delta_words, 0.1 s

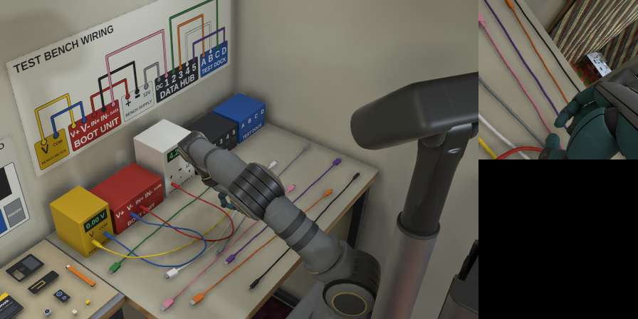R 3 943 1019, -3 100 7, 94 5 -34, 3, tips 15 28 90, 15 51 91, 5 36 62. Base. Camera 995, 1 61 80, 100 -2 0

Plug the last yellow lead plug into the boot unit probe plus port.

R right 1 away 1 open 1t500500500i500500500m500500500 B499450500
